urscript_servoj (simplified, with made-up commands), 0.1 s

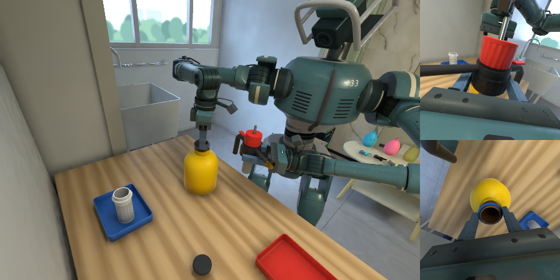R joints 127 90 -119 133 -85 96 -63, 302 -351 195, 0 -1 -100, 96 28 0, 53. L joints 76 13 -114 115 -59 -29 -52, 290 -201 189, 9 -100 0, -100 -9 0, 66. Torso joints 433. Base. Camera 851 -161 534, -83 -25 -50, -33 94 7
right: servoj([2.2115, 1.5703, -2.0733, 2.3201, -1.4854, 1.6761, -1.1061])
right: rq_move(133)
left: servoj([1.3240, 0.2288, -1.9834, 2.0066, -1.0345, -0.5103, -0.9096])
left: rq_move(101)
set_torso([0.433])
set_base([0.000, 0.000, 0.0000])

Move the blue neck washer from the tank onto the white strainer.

right: servoj([2.2079, 1.5592, -2.0739, 2.3130, -1.4851, 1.6698, -1.1039])
right: rq_move(142)
left: rq_move(123)
